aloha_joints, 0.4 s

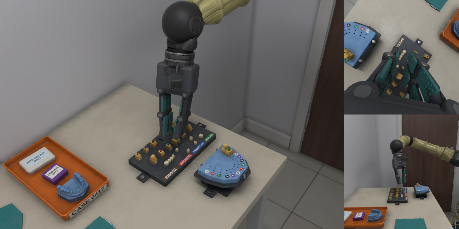R joints 129 55 54 107 -59 -62 -30, 734 -242 109, 13 36 -92, 94 -34 0, 21. Torso joints 441. Base. Camera 687 355 635, 6 -77 -63, -100 -3 -6
[2.253, 0.957, 0.951, 1.864, -1.033, -1.089, -0.517, 0.18, 0.441, 0.000, 0.000, 0.000]

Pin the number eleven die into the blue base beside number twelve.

[2.265, 0.935, 0.871, 1.871, -1.138, -0.974, -0.237, 0.18, 0.442, 0.000, 0.000, 0.000]
